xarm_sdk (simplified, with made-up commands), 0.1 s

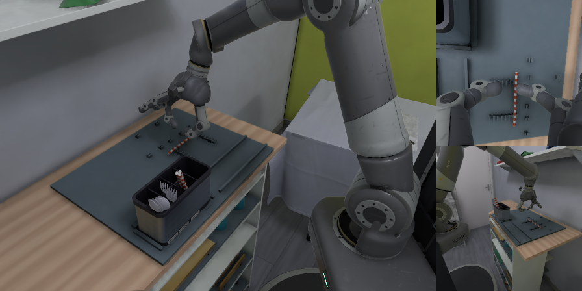R 491 -343 115, 29 16 -94, 79 -60 15, 23, tips 0 -24 158, 30 124 157, 0 22 161, -30 123 159. Base. Camera 404 475 681, -3 -80 -60, -100 2 2
arm.set_servo_cartesian([490.9, -343.1, 115.2, 171.2, -17.4, 55.5])
arm.set_gripper_position(127)
arm.move_thumb(0.0, -24.4, 158.2)
arm.move_index(30.3, 123.8, 157.5)
arm.move_middle(0.0, 21.7, 160.6)
arm.move_ring(-30.3, 123.0, 158.6)
base.move(0.0, 0.0, 0.0)

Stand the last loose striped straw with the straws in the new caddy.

arm.set_servo_cartesian([496.9, -376.8, 82.9, 170.3, -8.0, 54.8])
arm.move_thumb(0.0, -24.6, 158.3)
arm.move_index(30.3, 124.7, 156.7)
arm.move_middle(0.0, 21.7, 160.5)
arm.move_ring(-30.3, 124.7, 157.1)
